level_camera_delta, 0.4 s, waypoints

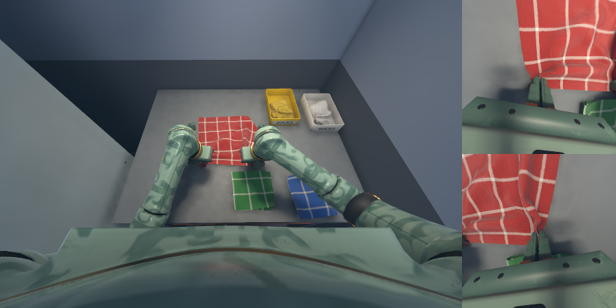R 78 555 289, -13 96 24, 98 9 15, 3. L -108 554 292, 13 96 24, 98 -9 -17, 2. Base. Head 0 60. Camera 1377, 0 87 50, 100 0 0

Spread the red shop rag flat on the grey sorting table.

R500499500500500500497 L499500500500500500499 B500500500
